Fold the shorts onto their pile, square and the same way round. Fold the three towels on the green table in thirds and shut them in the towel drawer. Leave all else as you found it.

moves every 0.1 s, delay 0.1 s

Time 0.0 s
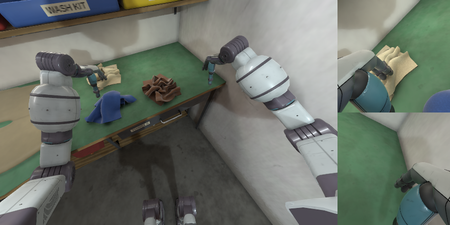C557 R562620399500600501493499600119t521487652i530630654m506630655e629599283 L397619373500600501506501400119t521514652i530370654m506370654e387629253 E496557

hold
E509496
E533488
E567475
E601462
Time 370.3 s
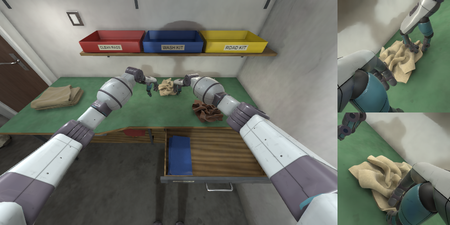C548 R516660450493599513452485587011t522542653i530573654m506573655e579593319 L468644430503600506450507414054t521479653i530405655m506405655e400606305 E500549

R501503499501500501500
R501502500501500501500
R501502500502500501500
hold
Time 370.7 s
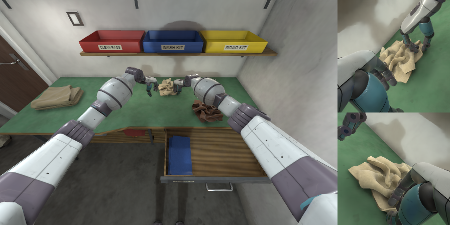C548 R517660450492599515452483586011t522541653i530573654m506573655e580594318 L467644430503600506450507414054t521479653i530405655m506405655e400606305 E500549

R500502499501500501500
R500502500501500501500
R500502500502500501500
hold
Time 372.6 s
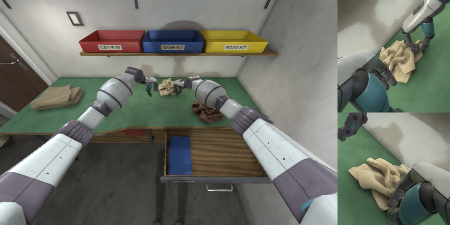C548 R517661450489598519453478585000t522548652i529568653m506570653e583597316 L468644430503600506450507414054t521479653i530405655m506405655e400606305 E500549

R501500499i500482492m500491496
R501501499t504528488i500481492m500490497
hold
Rm501490496
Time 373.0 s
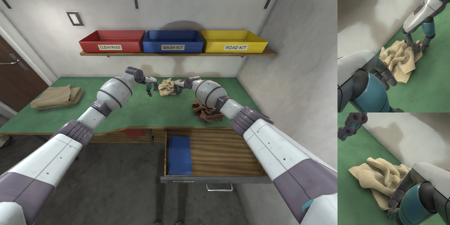C548 R517661450489598519453478585000t522548652i529568654m506569654e583597316 L467644430503600506450507414054t521479653i530405655m506405655e400606305 E500549

Rt504530487i499480491m501490495
hold
Rm500490495
hold
Rt505530487
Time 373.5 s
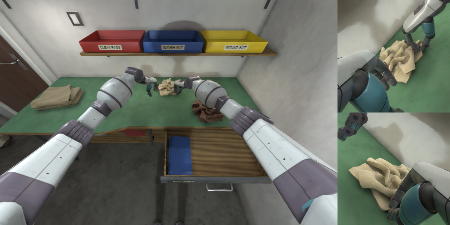C548 R517661450489598519453478585000t520548652i526568653m506568654e583597316 L468644430503600506450507414054t521479653i530405655m506405655e400606305 E500549

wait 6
R501497499
R503493499
R504489498
R505488497501500500500
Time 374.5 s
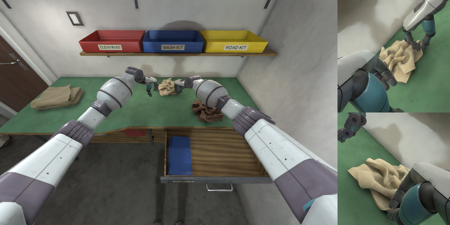C548 R518659449489598519453478585000t520548652i526568653m505568654e585596315 L468644430503600506450507414054t521479653i530405655m506405655e400606305 E500549

R508490496501501500500
R510493495
R512495494501501500500
R514496493501501500500
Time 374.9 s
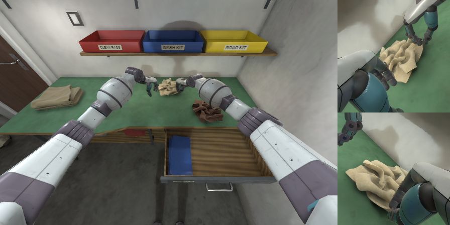C548 R521655448489597520454477586000t520548652i526568653m505568654e590596314 L468644430503600506450507414054t521479653i530405655m506405655e400606305 E500549

R515497493500501501500
R513497493500501501500e516499493
R511499494501501500500e513499494
R508500496e509500496
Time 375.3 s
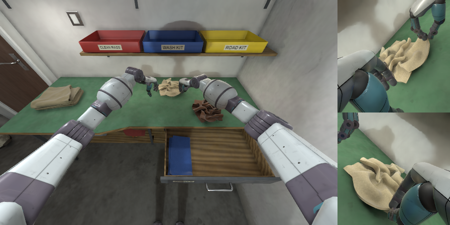C548 R527653445489597522455476586000t520548652i526568653m505568654e597597311 L467644430503600506450507414054t521479653i530405655m506405655e400606305 E500549

hold
hold
hold
R500500500
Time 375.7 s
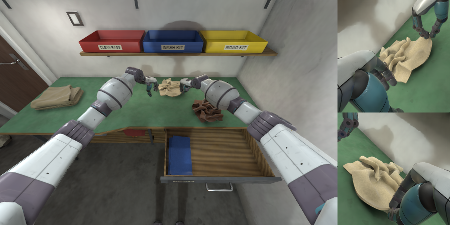C548 R528653444489597522456475586000t520548652i526568653m505568654e599597309 L468644430503600506450507414054t521479653i530405655m506405655e400606305 E500549

L501500500t500499500i500501500m500501500
R501500499 L504501504
R503500499 L507501508499501500500
R504500500499501501500 L511503512
R505501500 L513504515498501501500
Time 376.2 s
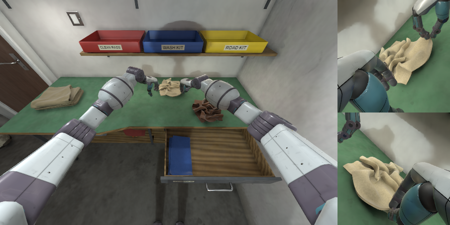C548 R529653444489597522455475586000t520548652i526568653m505568654e600597309 L469644432503600505450506414052t521478653i530406655m506406655e403605306 E500549

R504500499 L515506516498502501500
R505500499 L514505516499502501500
R504499499 L514508514499501501500
R504500499 L514508514
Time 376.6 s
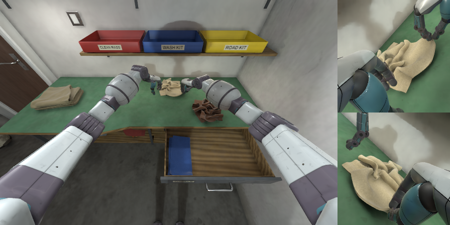C548 R531653443489597521456476587000t520548652i526568653m505568654e601597308 L475646438502600502447503415052t521478653i530406655m506406655e412602312 E500549

R504499499 L513509514
R504500499 L512511513
R503499499 L511511511
R503499499 L510511509
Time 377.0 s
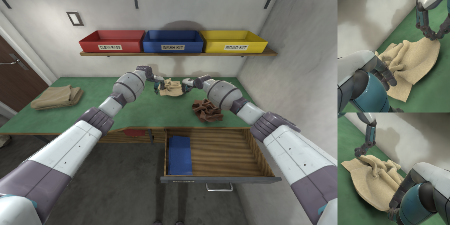C548 R532653443489597521456476587000t520548652i526568653m505568654e602597308 L480650444502600502447502415052t521478653i530406655m506406655e422599317 E500549

L507508507
R501500500 L505505505
hold
L500501501
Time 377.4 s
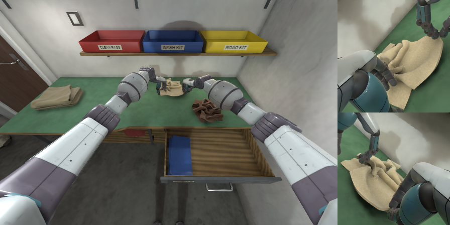C548 R533653443489597521456476587000t520548652i526568653m505568654e603597308 L484654447502600502447503415052t521478653i530406655m506406655e428597319 E500549

hold
L500500500500501500500
R501500500
L501500500500500500500
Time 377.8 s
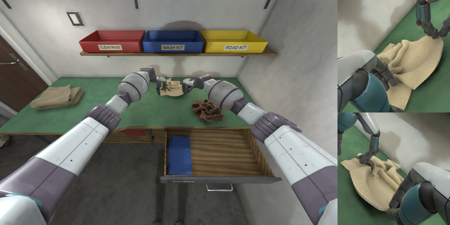C548 R533653443489597521456476587000t520548652i526568653m505568654e603597308 L484654447502600502447503415052t521478653i530406655m506406655e428597319 E500549

hold
hold
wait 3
R499499500
hold
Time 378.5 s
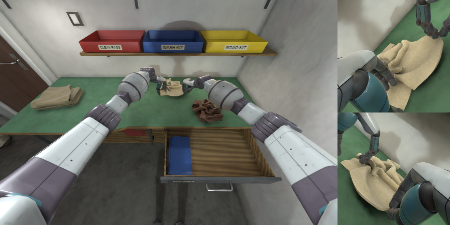C548 R533653443489597521456476587000t520548652i526568653m505568654e603597308 L484654447502600502447503415052t521478653i530406655m506406655e428597319 E500549

hold
hold
L499500500500499500500
L499501500500497500500
L499502500500495500500
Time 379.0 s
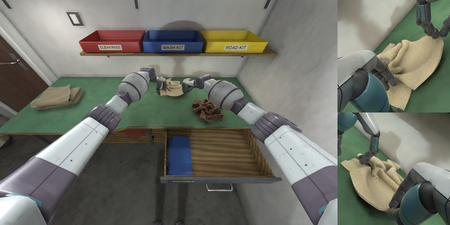C548 R533653443489597521456476587000t520548652i526568653m505568654e603596308 L484654447502600502448503415052t521478653i530406655m506406655e428597319 E500549

L499503500500494500500
L498504500501494500500
L499505499501494500500
L499507499500495500500
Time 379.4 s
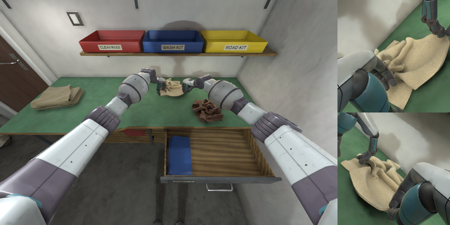C548 R533653443489597521456476587000t520548652i526568653m505568654e603596308 L483656447502600503455503411052t521478653i530406655m506406655e427599318 E500549

L500508500500496501500
L500508500
L500507500
L500504500
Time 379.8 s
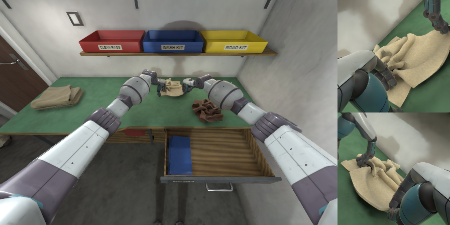C548 R533653443489597521456476587000t520548652i526568653m505568654e603596308 L483659447501600503460503409052t521478653i530406655m506406655e428600317 E500549

hold
hold
L500501500
L500502500
L500504500
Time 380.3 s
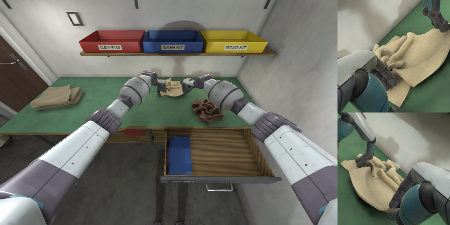C548 R533653443489597521456476587000t520548652i526568653m505568654e603596308 L483660447501600503459503409052t521478653i530406655m506406655e428601317 E500549

L500504500
L500504500
L500505500
hold
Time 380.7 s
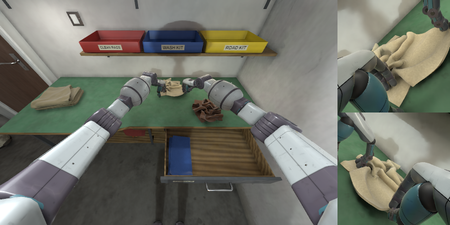C548 R533653443489597521456476587000t520548652i526568653m505568654e603597308 L483660448501600503459504409052t521478653i530406654m506406654e428601317 E500549

hold
hold
L500505500
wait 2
Lt500497500i500503500m500503500
L501505501t500493500i500507500m500507500
L501505502t500490500i500510500m500510500
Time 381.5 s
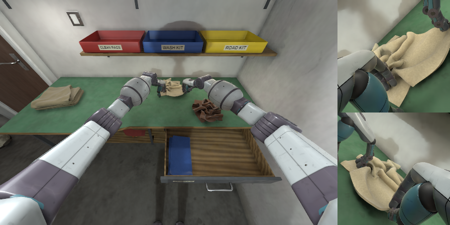C548 R533653443489597521456476587000t520548652i526568653m505568654e603597308 L483660448501600503459504409051t521478653i530407655m506407654e429601318 E500549

L501505502t500488500i500510500m500511500
L501505502t501492499i500505499m500503499
L501505502t502480495i500513497m500508498
L500505501500500499500t503469490i500520494m501512496
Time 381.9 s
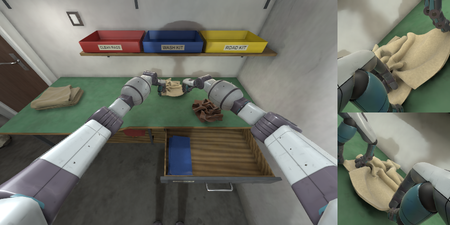C548 R533653443489597521456476587000t520548652i526568653m505568654e603597308 L484660449501600504459504409034t521469653i530416654m506414654e430600318 E500549

L500505501t503471490i500519494
L500504501t502484495m500509498
L500504501t500493498i500506498
Lt500498500i499504500m500502501
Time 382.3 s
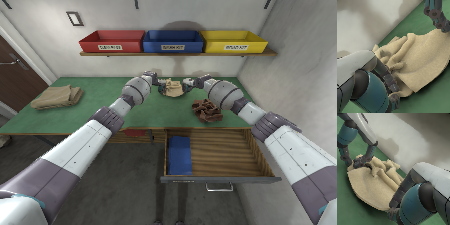C548 R533653443489597521456476587000t520548652i526568653m505568654e603597308 L484661450502600504459505409003t523449648i530428651m506424652e431600318 E500549

L499505500t499502502i499502501
Lt499505502i500501501m500500501
Lt499505502i500500501m500500501
Lt499504502i500499501m500500502
Lt500504502i500498501m500499502
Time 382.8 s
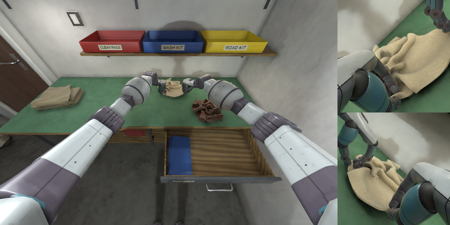C548 R533653443489597521456476587000t520548652i526568653m505568654e603597308 L484661450502600504459505409007t522454651i530429653m506425652e432599319 E500549

Lt500504501i500497501
L499506499t500500501i500500501m500500501
Lt501489497i500507498m500504499
L499506499t502478492i500514495m500508498
Lt503473488i500518492m500511496
Lt503475489
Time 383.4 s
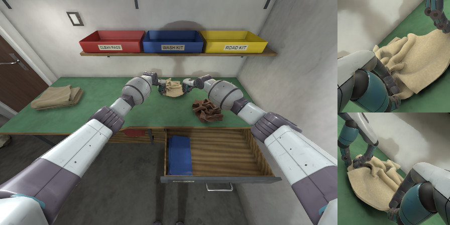C548 R533653443489597521456476587000t520548652i526568653m505568654e603597308 L485661450502600504459505409003t522451651i530430653m506427653e432599319 E500549

L499505498
Li498518493
Lt503476490i498519493m501505499
hold
